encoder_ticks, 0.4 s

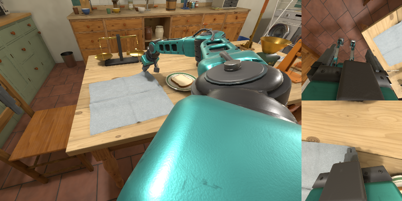R joints 69 78 -85 56 94 -40 3, 489 -698 55, 52 -24 -82, -42 -91 0, 2. L joints 103 5 -86 76 102 -98 73, 451 -42 242, 0 0 -100, 0 -100 0, 94. Torso joints 135. Camera 82 -73 447, 37 -65 -67, -87 -50 0
2830,2935,1078,2685,3114,1598,2080,2,3224,2100,1070,2912,3207,932,2877,94,135

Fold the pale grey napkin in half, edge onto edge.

2864,2970,1098,2840,3039,1516,2051,2,3224,2099,1070,2912,3207,932,2877,94,135
